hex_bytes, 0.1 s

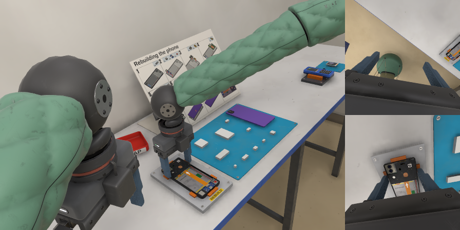R -53 538 611, 0 100 0, 73 0 68, 73. L -123 326 249, 0 100 0, 41 0 91, 110. Camera 569, -7 51 86, 99 13 0

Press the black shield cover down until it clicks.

8038007E880080080056B800800800800800800000
